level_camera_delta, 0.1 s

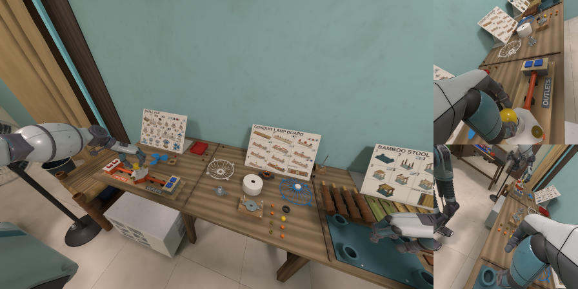R 551 532 184, 1 100 0, -91 0 41, 27, tips 21 25 154, 22 91 155, 9 55 92. L -488 613 626, 0 100 1, -93 1 -37, 31, tips 26 -32 153, 34 -82 154, 8 -85 154. Base. Camera 1551, 0 60 80, 100 0 0

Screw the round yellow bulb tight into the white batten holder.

R500500501500500500501t501500500i500500500m500500499 L500505501500501500501t498499500i500499500m500500500 B500500500
